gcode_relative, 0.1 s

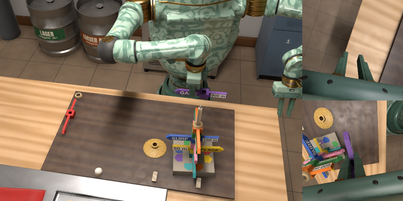R 441 -76 1015, -1 1 -100, -98 22 1, 9. L 491 280 916, 34 -5 -94, -14 -99 0, 24. Base. Camera 1270 -294 1890, -67 6 -74, 9 100 -1

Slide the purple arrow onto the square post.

T1 G91 G1 X13.5 Y-7.0 Z19.5 A-0.4 B-0.4 C0.8 S0.0
